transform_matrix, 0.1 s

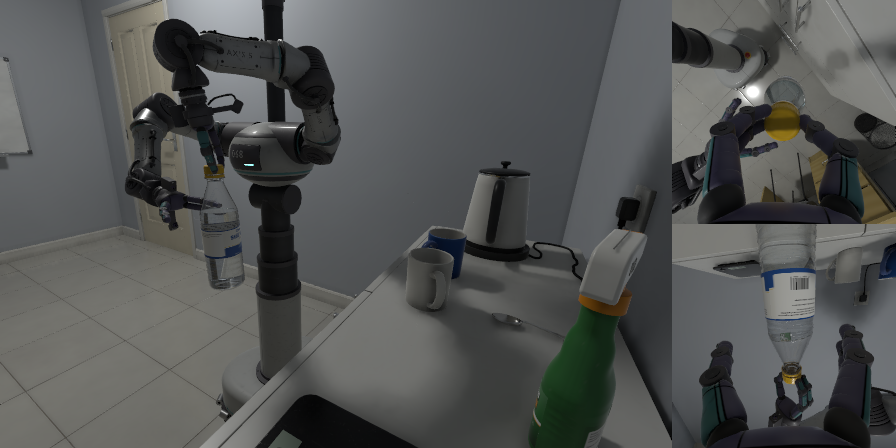R 379 139 158, 8 98 -18, -100 8 0, 83, tips 0 -50 96, 8 50 97, -8 49 97. L 379 212 250, -18 11 -98, 72 69 -6, 22, tips 0 17 95, 8 -15 95, -8 -18 96. Camera 719 645 307, -83 -49 -29, -51 86 2
right matrix: -0.012 -0.996 0.083 0.379 -0.176 0.084 0.981 0.139 -0.984 -0.002 -0.176 0.158; gripper: 0.083; thumb: 0.000 -0.050 0.096; index: 0.008 0.050 0.097; middle: -0.008 0.049 0.097
left matrix: -0.665 0.724 -0.182 0.379 0.719 0.687 0.105 0.212 0.201 -0.061 -0.978 0.250; gripper: 0.022; thumb: 0.000 0.017 0.095; index: 0.008 -0.015 0.095; middle: -0.008 -0.018 0.096

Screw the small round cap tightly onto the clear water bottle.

right matrix: -0.011 -0.997 0.082 0.377 -0.176 0.083 0.981 0.116 -0.984 -0.003 -0.177 0.163
left matrix: -0.812 0.544 -0.211 0.378 0.545 0.836 0.059 0.245 0.208 -0.067 -0.976 0.251; gripper: 0.007; thumb: 0.000 -0.017 0.070; index: 0.008 0.011 0.081; middle: -0.008 0.012 0.080
